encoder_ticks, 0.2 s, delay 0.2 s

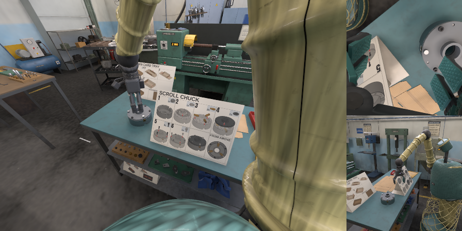R joints 161 -7 16 109 3 -50 108, 654 -27 214, 2 3 -100, 100 -5 2, 97. Torso joints 556. Base. Head -20 40. Camera 129 -30 554, 72 -27 -64, -35 -94 0
3879,1967,2232,3285,2085,1482,3282,97,556,0,0,2048,1816,2504

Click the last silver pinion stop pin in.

3887,1965,2235,3285,2087,1467,3284,112,556,0,0,2048,1817,2504
